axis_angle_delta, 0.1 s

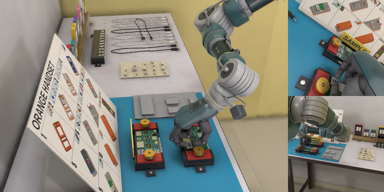R 466 84 29, 1 0 -100, 99 -10 1, 5, tips 17 32 106, 18 60 108, 6 44 71, -10 41 63, -21 39 57. Base. Camera 631 740 616, -7 -84 -54, -100 9 -2

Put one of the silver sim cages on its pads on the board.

position: 0.0 0.0 -0.2; gripper: 0.3; thumb: 0.0 0.1 -0.1; index: 0.0 -0.2 -0.1; middle: 0.0 0.0 0.0; ring: 0.0 0.0 0.0; little: 0.0 0.0 0.0
base: 0.0 0.0 0.0
